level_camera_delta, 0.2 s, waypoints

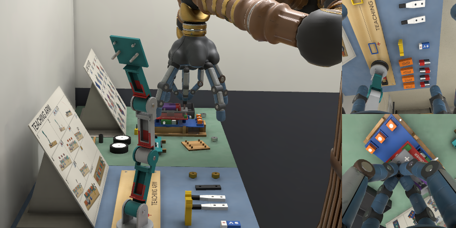R 65 506 2105, 0 100 0, -100 0 -2, 9, tips 0 -15 178, 14 0 179, 0 14 178, -14 0 179. L 62 365 1417, 0 100 0, 79 0 61, 195, tips 0 110 179, 110 0 179, 0 -110 179, -110 0 179. Base. Camera 652, 1 27 96, 100 -2 0

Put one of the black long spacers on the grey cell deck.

R500515500500500500491t500515491i477500486m500478486r522502486 L500500500 B500500500
